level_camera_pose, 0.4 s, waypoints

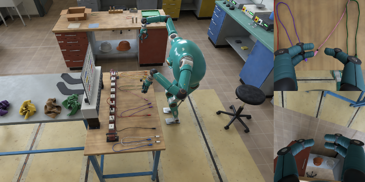R 73 1077 2016, -1 100 0, -92 -1 -39, 24, tips 0 -21 129, 12 20 130, -12 20 130. L 44 1175 1197, -40 91 -2, -2 1 100, 24, tips 0 21 129, 12 -20 130, -12 -20 131. Base. Camera 1300, -1 70 71, 100 1 0
R518769754499600500408499461024t500500500i500500500m500500500 L511794549460591498498501600024t500500500i500500500m500500500 B500500500

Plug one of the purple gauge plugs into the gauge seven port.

R518765755499600500437500422024 L529801529494600499477500597024
